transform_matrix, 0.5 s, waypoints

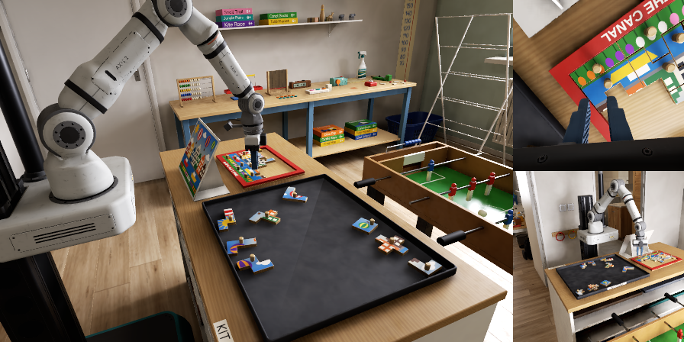R 584 130 70, 0 -1 -100, 45 89 0, 19. Base. Camera 235 -860 536, 30 85 -42, 93 -36 -5
matrix: -0.895 0.446 0.004 0.584 0.446 0.895 -0.005 0.130 -0.006 -0.003 -1.000 0.070; gripper: 0.019
base: 0.000 0.000 0.000

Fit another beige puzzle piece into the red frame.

matrix: -0.360 0.933 0.014 0.592 0.932 0.360 -0.035 0.033 -0.037 0.000 -0.999 0.075; gripper: 0.028
